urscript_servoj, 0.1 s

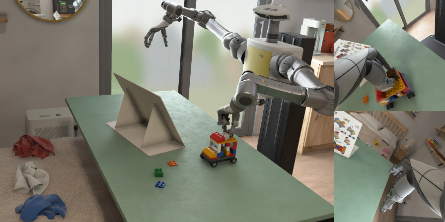R joints 62 105 -44 103 -82 69 -159, 510 -443 328, 0 0 -100, 100 0 0, 104, tips 9 -10 133, 25 112 135, 6 113 135, -11 113 131. L joints 32 80 -22 105 118 -81 -59, 509 411 122, 1 0 -100, -5 100 0, 14, tips 15 -29 133, 17 -70 135, 7 -48 68, -12 -46 60. Torso joints 639. Base. Camera 1351 1678 749, -38 -86 -34, -92 38 6
servoj([1.0866, 1.8301, -0.7728, 1.7960, -1.4350, 1.1973, -2.7773]) # right
rq_move(0) # right
set_thumb([0.009, -0.010, 0.133]) # right
set_index([0.025, 0.112, 0.135]) # right
set_middle([0.006, 0.113, 0.135]) # right
set_ring([-0.011, 0.113, 0.131]) # right
servoj([0.5600, 1.3933, -0.3877, 1.8253, 2.0574, -1.4063, -1.0218]) # left
rq_move(220) # left
set_thumb([0.015, -0.029, 0.133]) # left
set_index([0.017, -0.070, 0.135]) # left
set_middle([0.007, -0.048, 0.068]) # left
set_ring([-0.012, -0.046, 0.060]) # left
set_torso([0.639])
set_base([0.000, 0.000, 0.0000])

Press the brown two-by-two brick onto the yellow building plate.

servoj([1.0887, 1.8282, -0.7717, 1.7947, -1.4357, 1.2008, -2.7773]) # right
set_middle([0.007, 0.113, 0.135]) # right
servoj([0.5584, 1.3932, -0.3875, 1.8245, 2.0607, -1.4098, -1.0240]) # left
rq_move(254) # left
set_thumb([0.018, -0.051, 0.127]) # left
set_index([0.020, -0.049, 0.127]) # left
set_base([0.000, 0.000, -0.0001])
